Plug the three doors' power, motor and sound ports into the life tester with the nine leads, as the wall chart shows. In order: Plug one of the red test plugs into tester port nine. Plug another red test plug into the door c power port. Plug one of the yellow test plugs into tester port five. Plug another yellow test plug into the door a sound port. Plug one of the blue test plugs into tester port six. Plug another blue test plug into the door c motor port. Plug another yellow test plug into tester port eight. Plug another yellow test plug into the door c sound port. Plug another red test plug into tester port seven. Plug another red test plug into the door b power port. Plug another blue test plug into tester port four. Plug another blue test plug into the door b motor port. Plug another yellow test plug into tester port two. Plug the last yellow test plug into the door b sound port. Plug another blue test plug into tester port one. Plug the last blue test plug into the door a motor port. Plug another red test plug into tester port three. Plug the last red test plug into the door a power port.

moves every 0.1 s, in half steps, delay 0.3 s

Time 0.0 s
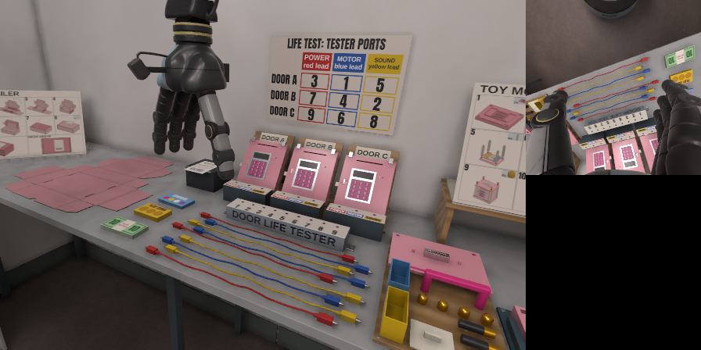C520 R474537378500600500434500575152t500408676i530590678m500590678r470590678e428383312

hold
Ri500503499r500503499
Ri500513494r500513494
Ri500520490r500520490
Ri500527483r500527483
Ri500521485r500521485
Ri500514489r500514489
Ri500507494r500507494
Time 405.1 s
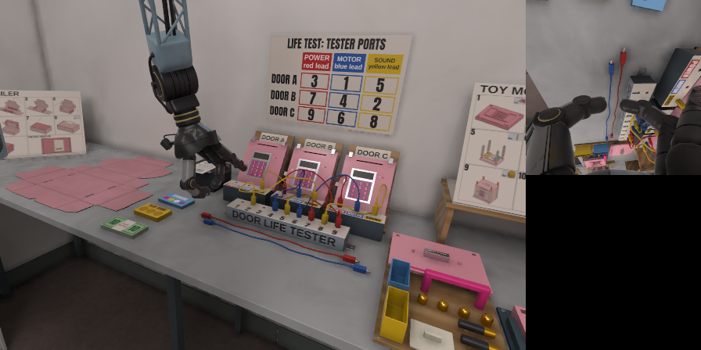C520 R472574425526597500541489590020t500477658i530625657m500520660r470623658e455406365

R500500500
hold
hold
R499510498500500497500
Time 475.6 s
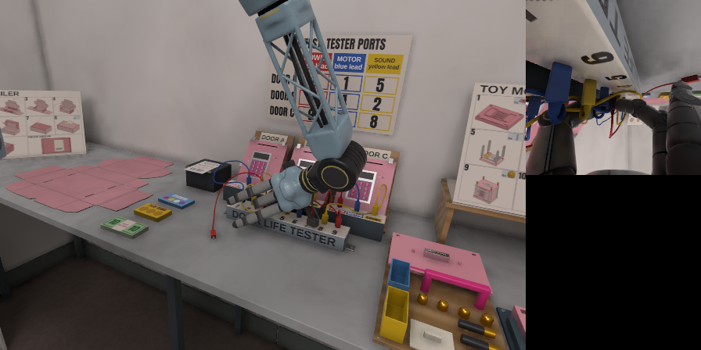C520 R507587434445561557427499432005t500484657i530605672m500512660r470595676e485449372

R496516501500514500500
R494514499500524500500
R494516499500524500500
R496516501498516501500
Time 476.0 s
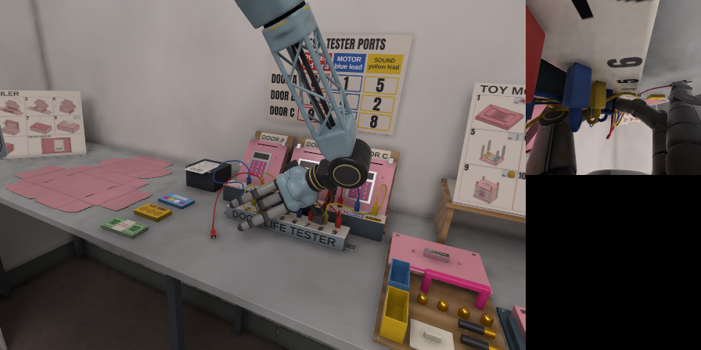C520 R507588435440561552433499425005t500484658i530605672m500512660r470595676e485451372

R497514500
R499510498
R499506498500502500500
R499504498
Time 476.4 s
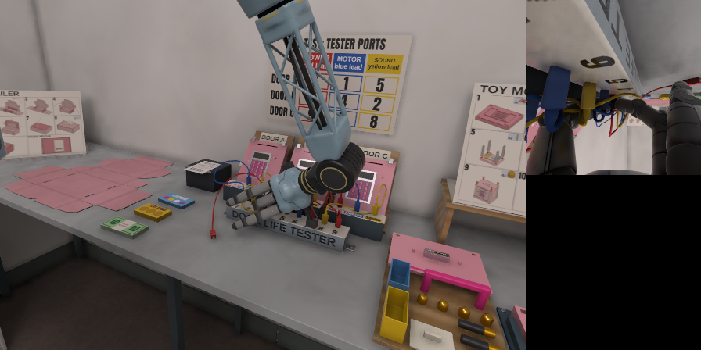C520 R507588435448561559424499435005t500484658i530605672m500512660r470595676e484447372

hold
hold
R499500498
R499496498
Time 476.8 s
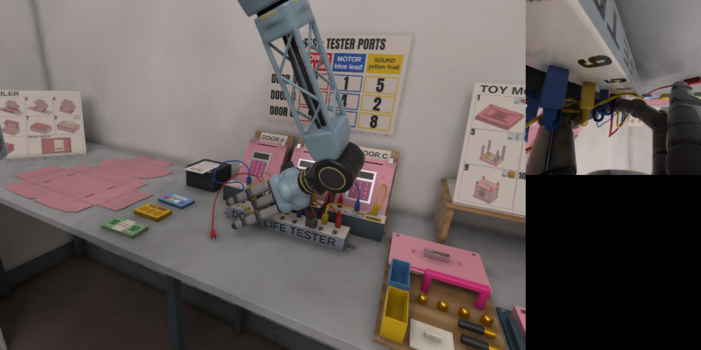C520 R507588435449561560424499435004t500484658i530605672m500512661r470595676e484447372

hold
hold
hold
Rt500515491i500505496m500477484r500503499
Rt500506495i500510493m500489491r500514492
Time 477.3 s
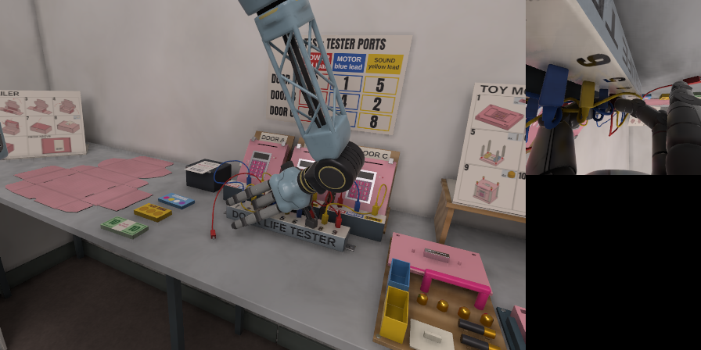C520 R507588435449562560424499435004t500484658i530605672m500512661r470595676e484446371

R500500500t500496499i500518487m500503497r500523486
Rt500493501i500516488m500509499r500520487
Rt500492501i500510492m500510501r500517488
Rt500494500i500505496
R502500499t500495500i500505496m500503501
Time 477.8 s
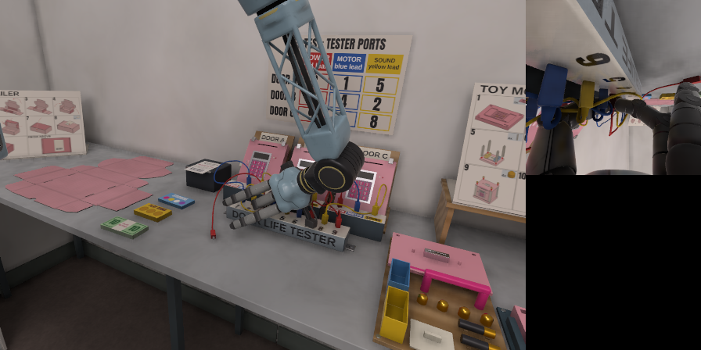C520 R506588435448561560424499435010t500481658i530617663m500514659r470615665e484446371

Rm500500499r500502498
Rt500498500m500499500
Rt500499500
R500502500
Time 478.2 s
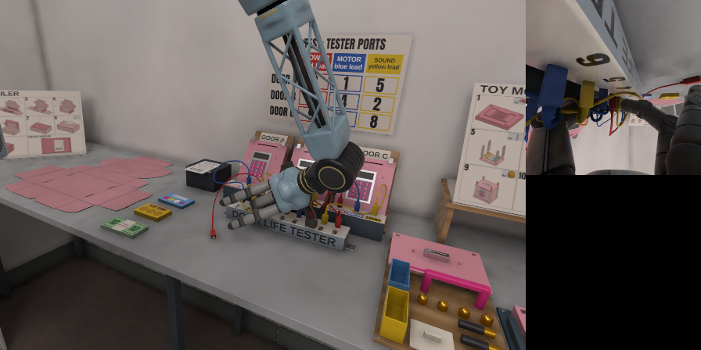C520 R507588435449561560424499436022t500475658i530624658m500521660r470624658e484446371

Rt500501500
R502500499
R502496496e495500504
R505486494t500501500
R512472489t500502500
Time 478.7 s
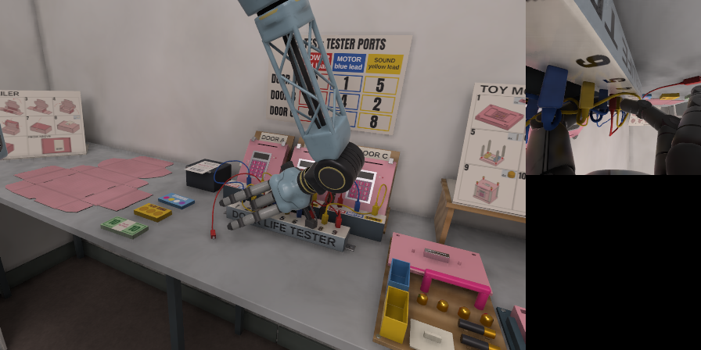C520 R507588435449561560424499436022t500475658i530625657m500520660r470624657e484447371

R520452487
R524434489
R523422497
R524420505
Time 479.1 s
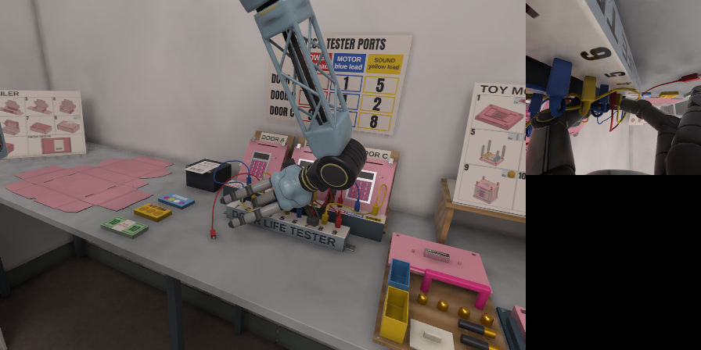C520 R508584433449561560424499436021t500476658i530625657m500520660r470624657e484442370

R518434507
R512456506
R505476504
R503488500
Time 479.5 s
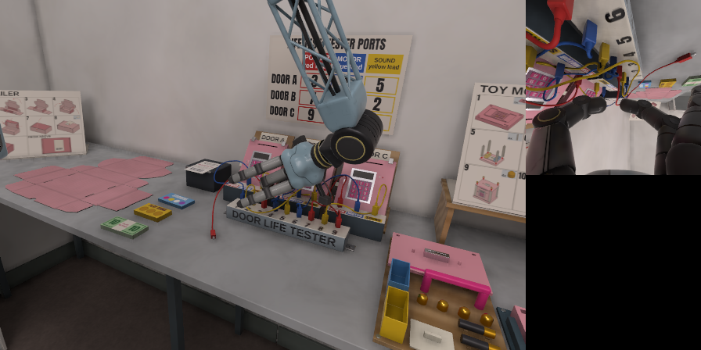C520 R514568433449562560423499436020t500477658i530625657m500520660r470624657e482432367

R500496500
hold
hold
hold
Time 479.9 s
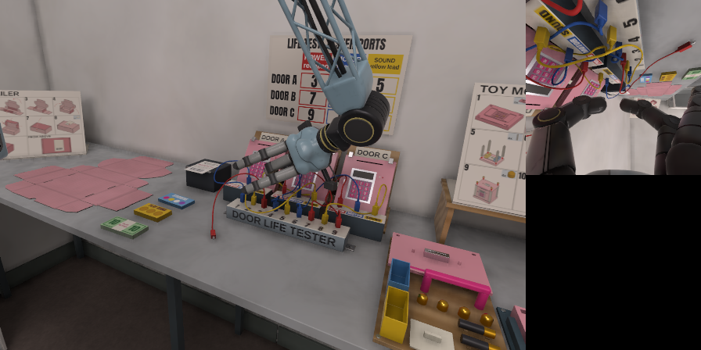C520 R515563433449561560424499436020t500477658i530625657m500520660r470624657e481430366

hold
R496500498496500498500
R489502496491502494500
R480504493483504488500
R474508489477508483500
R470506490473508481500
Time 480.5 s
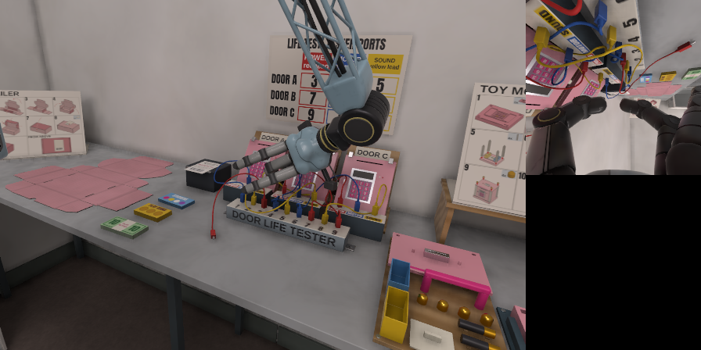C520 R514563433449563559423498436020t500477658i530625657m500520660r470624657e479429367

R467508490468508481500
R467510490467508480500e403476531
R466512488467508480500
R464510489467508480500
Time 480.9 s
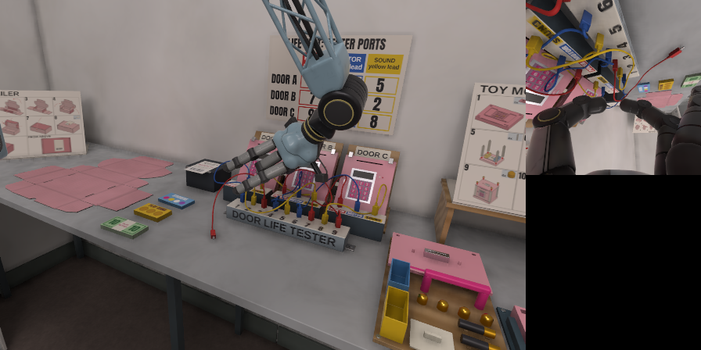C520 R509565431460577549420497440020t500477658i530625657m500520660r470624657e465421371

R466510488465508481500
R467512490465508481500
R467514490464506482500
R467516490465506484500
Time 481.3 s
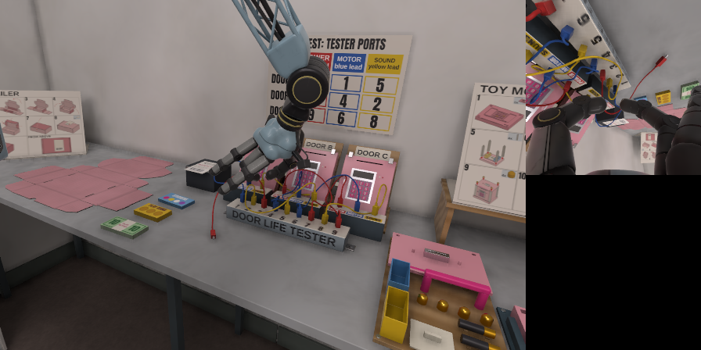C520 R502567428474591532416495446020t500477658i530625657m500520660r470624657e445419377

R466516491465506484500
R466518491465508484500
R467520490465508484500
R468522491464506485500
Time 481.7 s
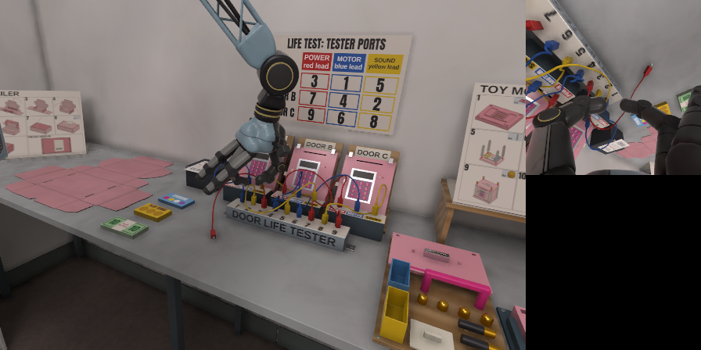C520 R496570426487599509413493452020t500477658i530625657m500520660r470624657e425424384

R468524491462504486500
R468524491462506486500
R469524489465506487500
R469526489465506487500
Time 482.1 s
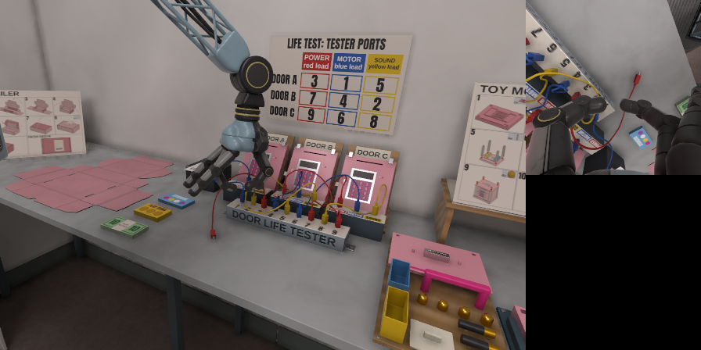C520 R489574423497599484410491458020t500477658i530625657m500520660r470624657e408438391

R469528489463504488500
R469536489463504491500
R472542489463506491500
R473546491464506492500
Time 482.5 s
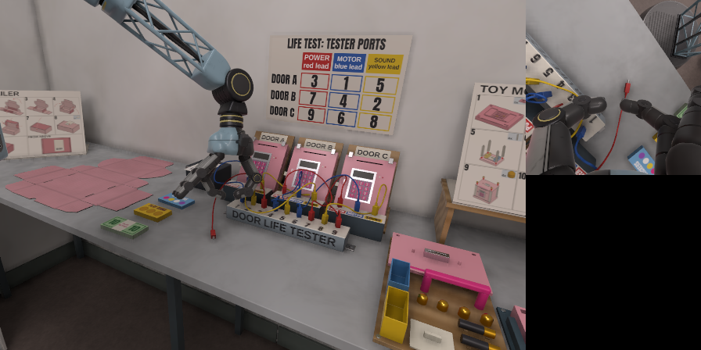C520 R483579421505591459407490465020t500477658i530625657m500520660r470624657e397455395

R473544491468504494500
R480534493476502495500
R488522494485502496500
R495510496
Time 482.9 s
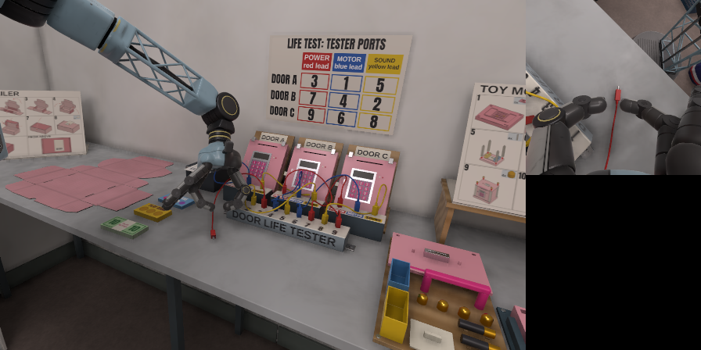C520 R476588418509577437405487472020t500477658i530625657m500520660r470624657e395476398

R498504497
hold
R500500500498500501500
hold
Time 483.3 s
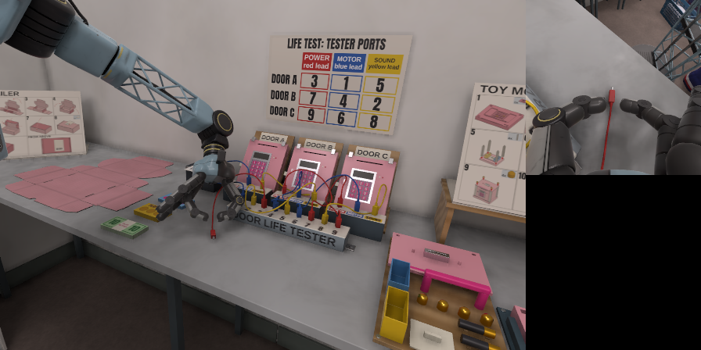C520 R474592417510570429404487474020t500477658i530625657m500520660r470624657e396482398

R500500500500500500500
R499500498
R501508492502502499500
R505518486503502500500
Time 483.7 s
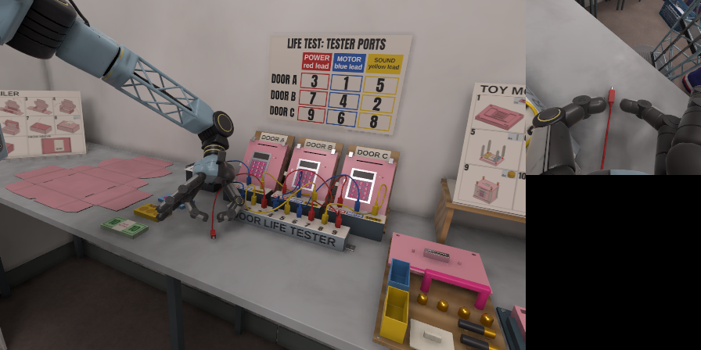C520 R474592417509570429404486474020t500477658i530625657m500520660r470624657e396482398

R504526482503502500500
R502528483503504500500
R500522490
R500514497
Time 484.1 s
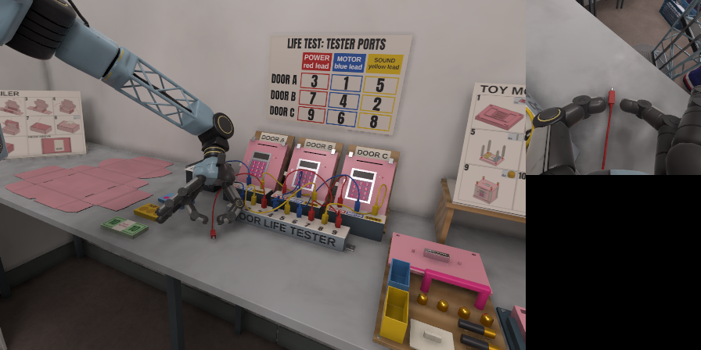C520 R474594416509570430404487475020t500477658i530625657m500520660r470624657e396482398

hold
hold
R499502498498498501500t500501501m500498500
R499502498497498500500t500504501m500495500
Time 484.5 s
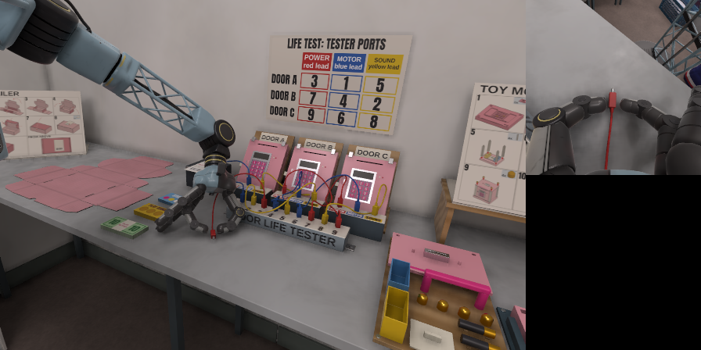C520 R475599413508571430404487476019t500478658i530625657m500520660r470624657e397484398

R497502500497500500500m500495500
Rt500504500m500495500
R499502498t500504500m500495500
Rm500495500
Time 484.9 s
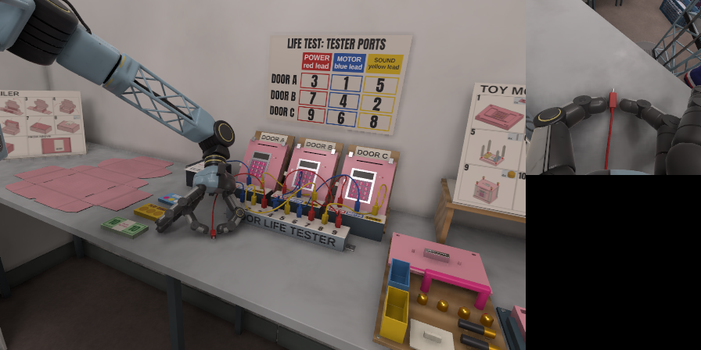C520 R475599413508571430404487476016t500479658i530625657m500518660r470624657e396485398

Rt500501499i500499501m500496498
R502500499t500506496i500495504m500487492r500495505
R502488499t500511493i500493506m500479486r500493506
R503472500t500512492i500493506m500479486r500493506
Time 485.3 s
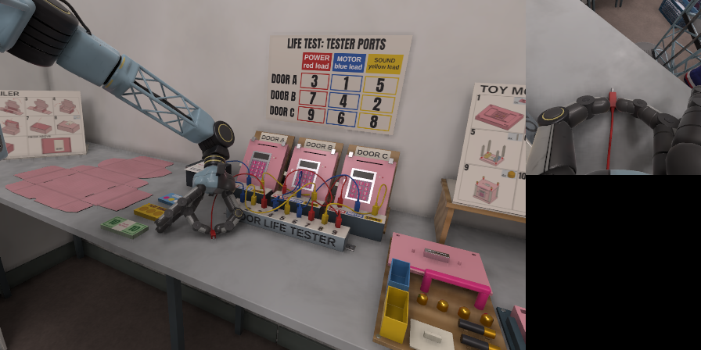C520 R474599413508570429404487476007t500483658i530625657m500514661r470624657e397485398

R504464502t500510494i500492506m500484491r500492506
R504466499t500507497i500492506m500489495r500492506
R503480500i500492506m500490495r500492506
R500492500i500492505r500492505
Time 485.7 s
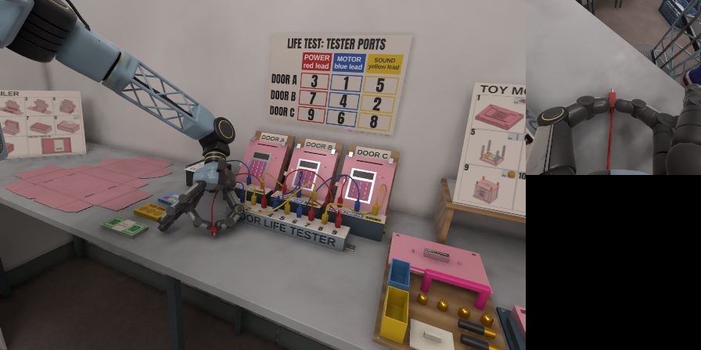C520 R475594414508570429404487476005t500483657i530616664m500512659r470617664e396482398

Ri500492505r500492505
hold
R499498498i500494503r500493504
R492488499504500502500
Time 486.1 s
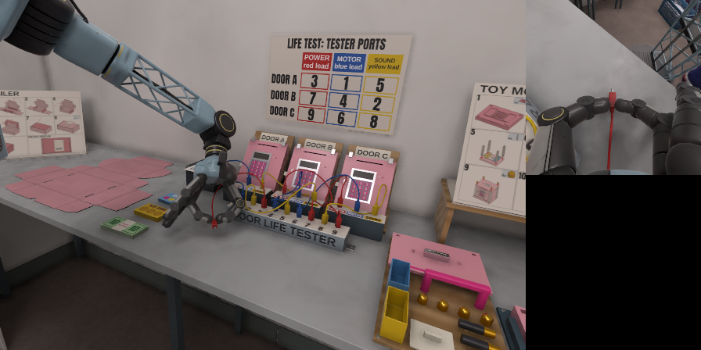C520 R475592414508570429404487476005t500483658i530606671m500512660r470606671e396480398

R481474502511498502500i500496502
R468452507521498504500t500507496i500496502m500488494r500498501
R457432513529498505500i500496502
R456418518534496509500t500509495m500486492r500498500
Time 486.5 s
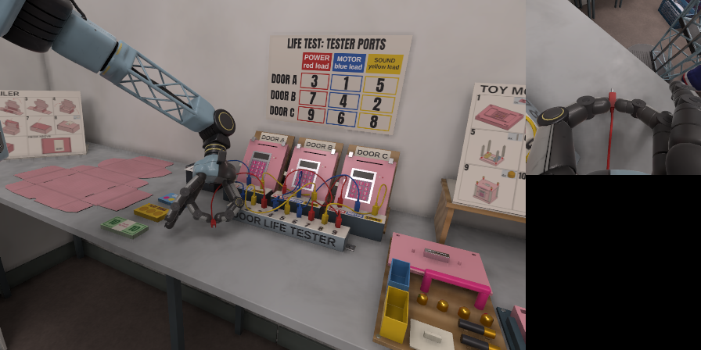C520 R473589414508573432404487475005t500483658i530600674m500512660r470600674e393476398

R460412523536496511500t500508496i500497501m500488494r500498501
R471410532536496511500t500509495m500486492r500497501
R482412539536496511500t500507496i500497501m500489494r500496502
R491412544536496511500i500499500r500497501
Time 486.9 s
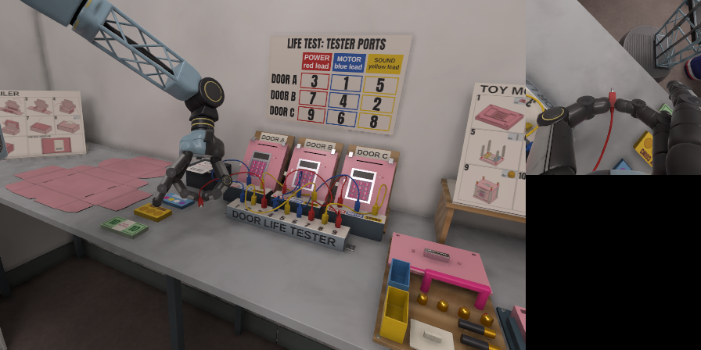C520 R464573418505587451405488470005t500483658i530596676m500512660r470598675e384451392

R499414548536496511500m500488494
R510418553537496512500m500489494
R518422554535496513500
R531426557535494513500m500488494
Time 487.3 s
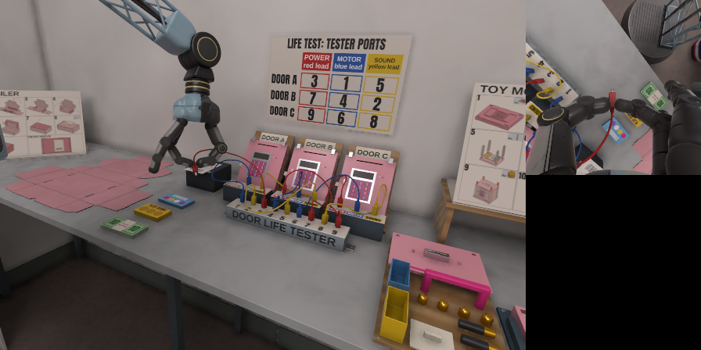C520 R462555428499597476407490464005t500483658i530594676m500512660r470594677e385427383

R538432559535494513500t500509495i500501500m500486492
R544440562536496515500t500511494m500483491
R553448563536496515500t500512493m500481489
R558462564536494515500t500513492m500479487
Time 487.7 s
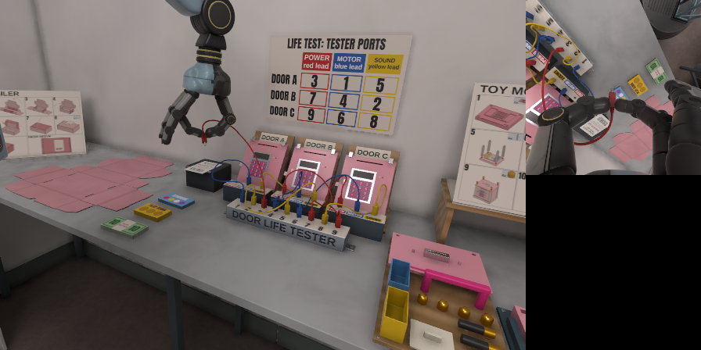C520 R466541440491600498410491458005t500483658i530594676m500512660r470594677e393415378

R559478568535494516500t500515490m500477485
R552506566536494518500
R542534561536494518500t500516490m500476485
R529562548536494518500
